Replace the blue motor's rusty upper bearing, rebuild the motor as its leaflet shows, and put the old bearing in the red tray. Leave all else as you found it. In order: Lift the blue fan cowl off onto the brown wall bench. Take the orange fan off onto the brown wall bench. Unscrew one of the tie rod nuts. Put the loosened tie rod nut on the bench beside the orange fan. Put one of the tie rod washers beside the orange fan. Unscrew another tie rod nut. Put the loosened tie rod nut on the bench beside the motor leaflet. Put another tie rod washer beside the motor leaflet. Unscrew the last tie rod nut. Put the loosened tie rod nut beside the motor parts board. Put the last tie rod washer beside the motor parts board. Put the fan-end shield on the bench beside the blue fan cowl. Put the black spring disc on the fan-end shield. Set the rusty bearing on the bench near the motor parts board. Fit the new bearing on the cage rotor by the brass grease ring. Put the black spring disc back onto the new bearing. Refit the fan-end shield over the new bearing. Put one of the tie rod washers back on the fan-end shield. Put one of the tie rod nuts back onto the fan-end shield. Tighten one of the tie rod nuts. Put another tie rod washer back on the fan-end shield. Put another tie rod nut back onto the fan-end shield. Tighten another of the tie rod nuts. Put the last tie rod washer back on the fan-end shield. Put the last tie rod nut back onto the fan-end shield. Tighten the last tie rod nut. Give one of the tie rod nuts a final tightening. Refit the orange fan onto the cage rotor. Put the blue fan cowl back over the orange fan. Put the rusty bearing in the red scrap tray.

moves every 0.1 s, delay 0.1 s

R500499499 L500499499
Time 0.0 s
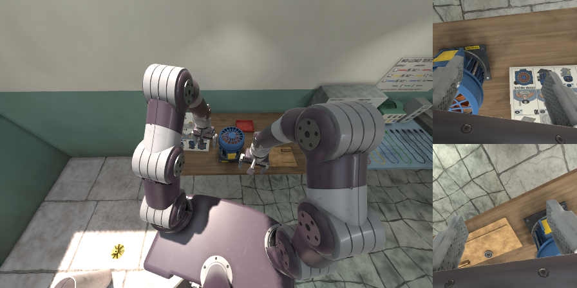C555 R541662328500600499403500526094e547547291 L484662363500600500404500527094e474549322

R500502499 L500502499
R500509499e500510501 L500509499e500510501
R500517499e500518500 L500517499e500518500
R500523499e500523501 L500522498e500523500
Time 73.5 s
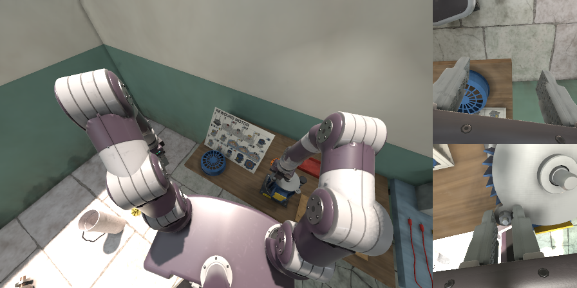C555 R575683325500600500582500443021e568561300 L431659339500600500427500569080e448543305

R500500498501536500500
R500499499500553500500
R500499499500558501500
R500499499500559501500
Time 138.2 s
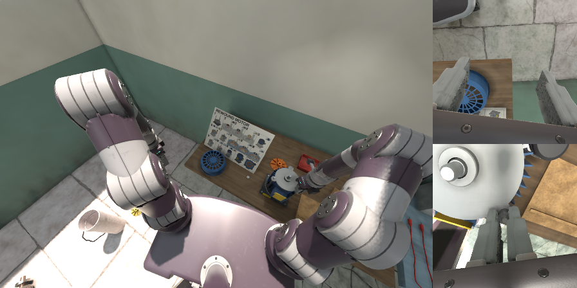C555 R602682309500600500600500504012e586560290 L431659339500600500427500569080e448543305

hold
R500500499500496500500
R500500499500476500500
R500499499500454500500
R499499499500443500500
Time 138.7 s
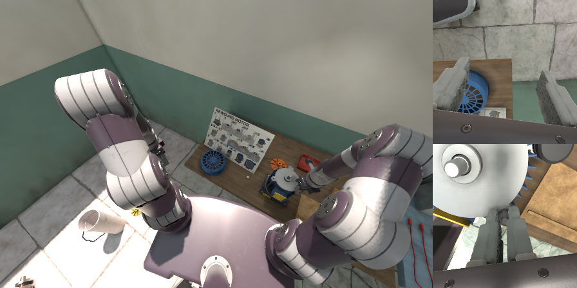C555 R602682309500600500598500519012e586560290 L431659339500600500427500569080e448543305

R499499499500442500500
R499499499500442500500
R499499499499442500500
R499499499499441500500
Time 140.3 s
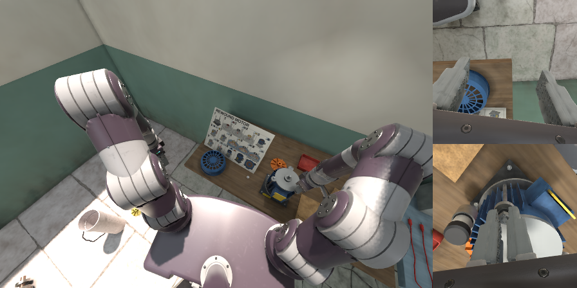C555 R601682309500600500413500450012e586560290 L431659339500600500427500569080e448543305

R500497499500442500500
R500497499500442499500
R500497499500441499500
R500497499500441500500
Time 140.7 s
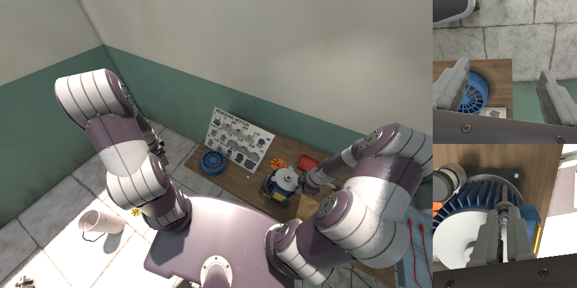C555 R601682309500600500482500402012e586560290 L431659339500600500427500569080e448543305

R500497499500445500500
R500498499500466500500
R500500499500488500500
R500500499
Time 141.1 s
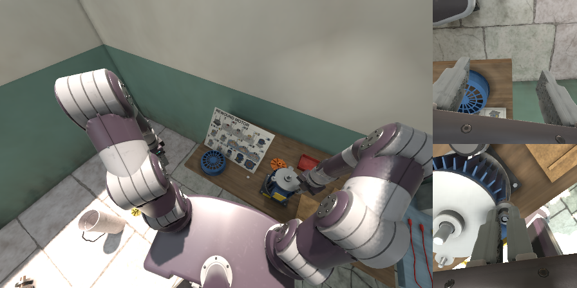C555 R602682309500600500552500415012e586559290 L431659339500600500427500569080e448543305

hold
hold
R499495499
R500490499
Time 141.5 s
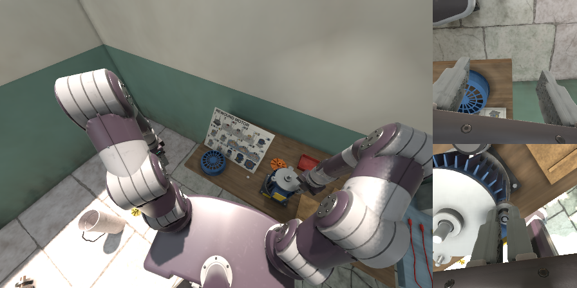C555 R601682309500600500553500415012e586560290 L431659339500600500427500569080e448543305

R502487499500503500500
R506487500500507500500
R517494501500515500500
R528504503500524500500
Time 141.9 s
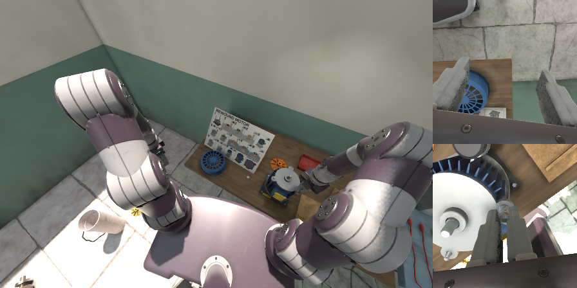C555 R604677310500600500547500412012e585556288 L431659339500600500427500569080e448543305

R536514504500534500500
R539521505500542499500
R539525505501548499500
R537525504501550499500
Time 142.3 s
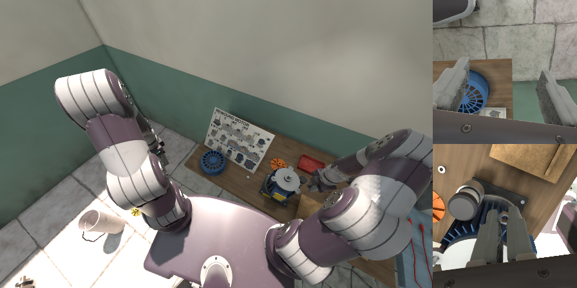C555 R618683312499600499495499400012e594563289 L431659339501600500427500569080e448543305

R534525503500550499500
R532526503500550499500
R531527503500551499500
R531527504500551498500
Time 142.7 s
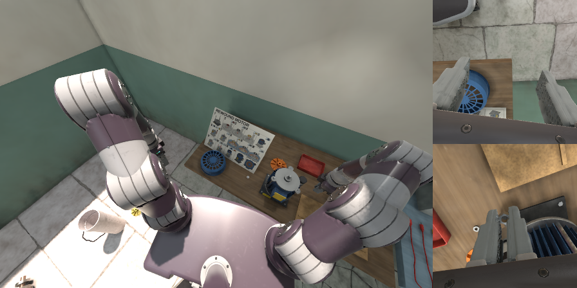C555 R633695314499600500428499430012e605576292 L431659339501600500427500569080e448543305

R530529503500550499500
R530532504501550499500
R529536503501550499500
R527538503501548498500
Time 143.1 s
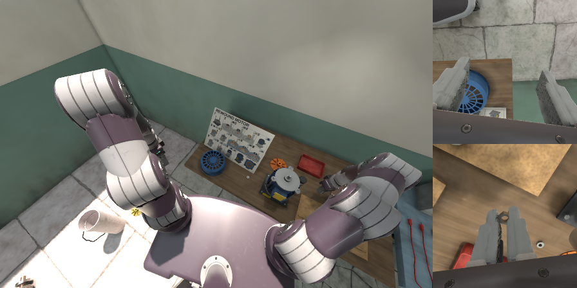C555 R646708316499600500400499497012e613592293 L431659339500600500427500569080e448543305

R521539502500542498500
R514537501500533499500
R507529501501519499500
R502520500501507499500
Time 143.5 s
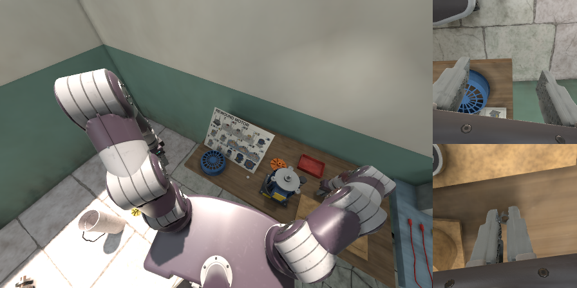C555 R654724317499600499414500550012e618611293 L431659339500600500427500569080e448543305

R499513500
R498508500
R499503500
hold
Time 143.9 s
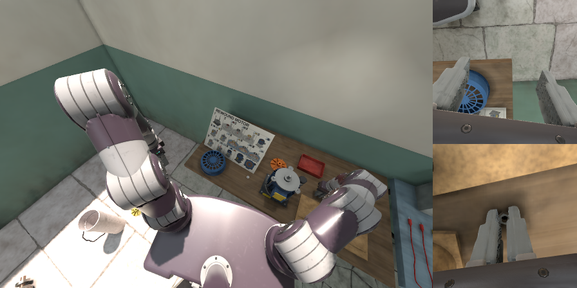C555 R655729317500600500415500553012e618618293 L431659339500600500427500569080e448543305

hold
hold
R500500500
hold
hold
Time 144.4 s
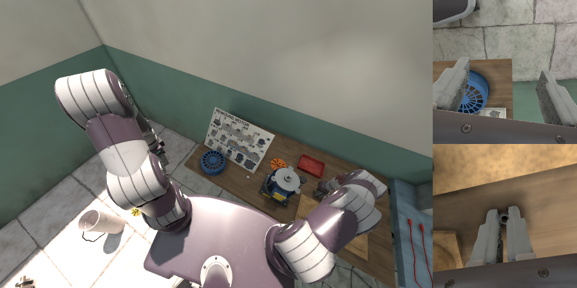C555 R655729317500600500415500553012e618618293 L431659339500600500427500569080e448543305

hold
R499499499
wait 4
R500499499500500500514
hold
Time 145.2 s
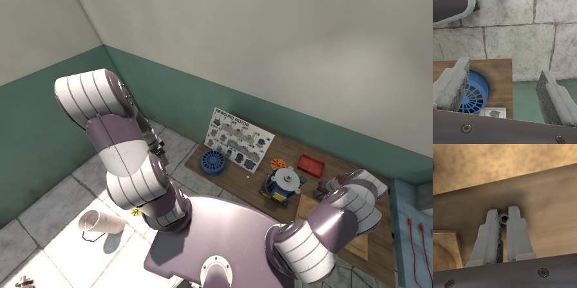C555 R655729317500600500415500553012e618618293 L431659339500600500427500569080e448543305

hold
R499499500
R498494500
R498484499500499499500
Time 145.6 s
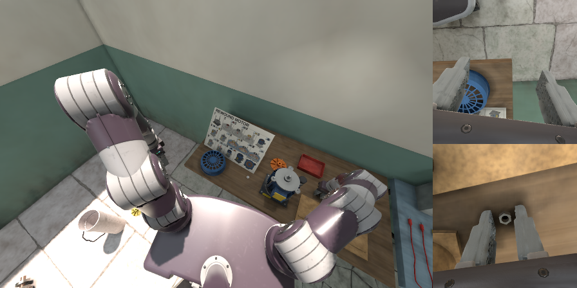C555 R655729317500600500415500553026e618618293 L431659339500600500427500569080e448543305

R495471499500496499493
R488459498500492500500
R480451497500488501500
R471448495500485501500
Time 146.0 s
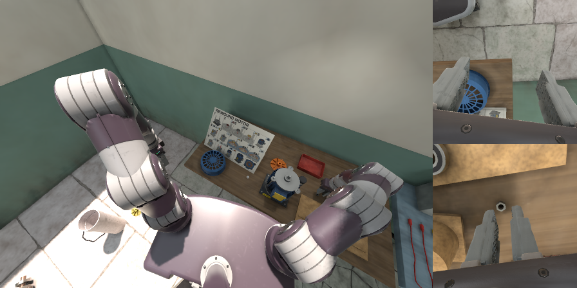C555 R651716317501600500411501546019e617606293 L431659339500600500427500569080e448543305

R463448494500483501500
R457451494499482501500
R453456493499481501500
R450460492499481501500
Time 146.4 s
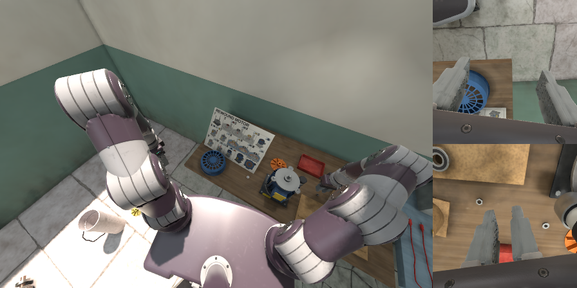C555 R636695315501600501402501522019e608581292 L431659339500600500427500569080e448543305

R447463492499481501500
R446467492499483501500
R449475492499486502500 L499499499500500500500
R455485493500489502500
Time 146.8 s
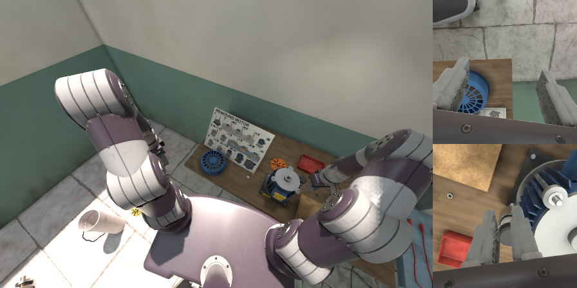C555 R614680311502600500400502496019e593563289 L431659339500600500427500569080e448543305

R467496494500492501500
R480506496499495501500
R490512498
R496515499500499501500
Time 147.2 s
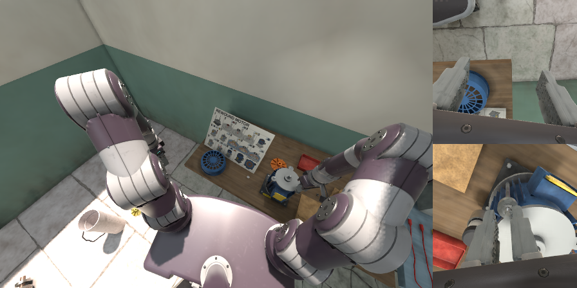C555 R602680310501600500401501486019e585558288 L431659339500600500427500569080e448543305

R499513499
R500509499
R500505499
hold
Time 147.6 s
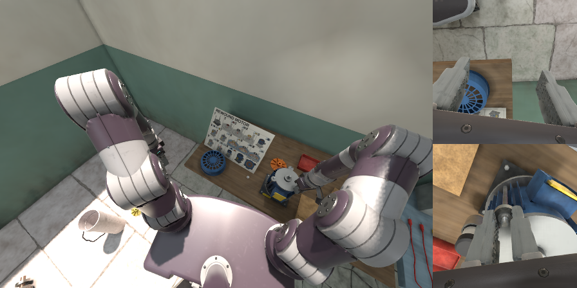C555 R601685309500600500401500486019e586562291 L431659339500600500427500569080e448543305

L500500499
hold
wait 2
R499500499
hold
